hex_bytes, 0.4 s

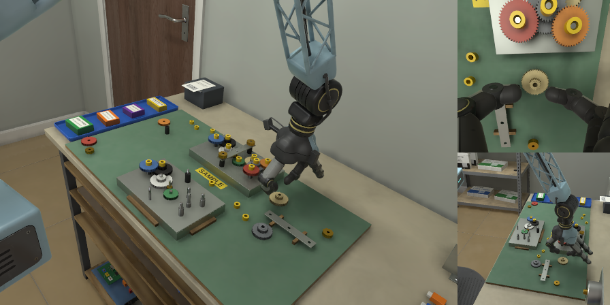R 188 536 703, -8 99 9, 77 0 64, 32, tips 0 -29 158, 30 125 157, 0 27 160, -30 125 157. Camera 596, 5 54 84, 99 -10 0

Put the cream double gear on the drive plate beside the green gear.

7D98268A6800800800CA1800800800800800800800800800800800800
